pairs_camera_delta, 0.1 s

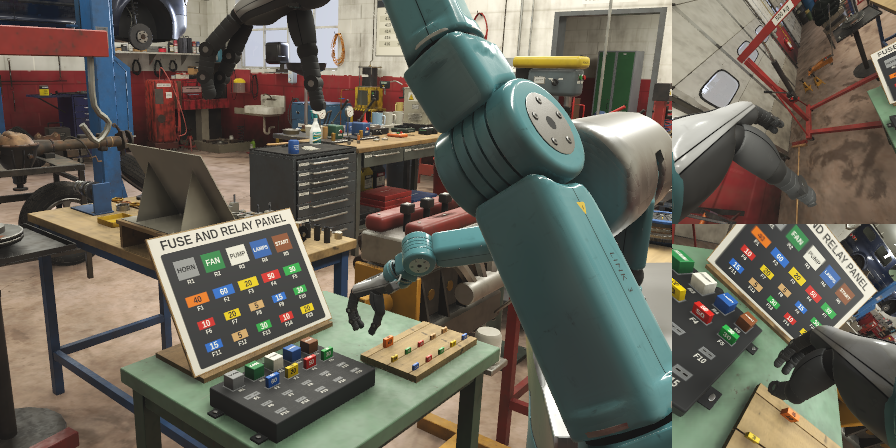R 64 223 1355, -7 96 29, -76 -24 61, 21, tips 15 29 124, 24 65 125, 6 64 125. L -77 -142 675, -11 96 26, 97 16 -16, 96, tips 15 12 123, 21 -106 124, 4 -106 125. Base. Camera 639, 2 -97 -25

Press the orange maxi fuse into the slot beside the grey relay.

R: position x=+39 y=-1 z=+38 rotation rx=+0.0 ry=+0.1 rz=-0.1 thumb thumb_x=+0 thumb_y=+0 thumb_z=+0 index index_x=+0 index_y=+0 index_z=+0 middle middle_x=+0 middle_y=+0 middle_z=+0 | L: position x=+0 y=+0 z=+0
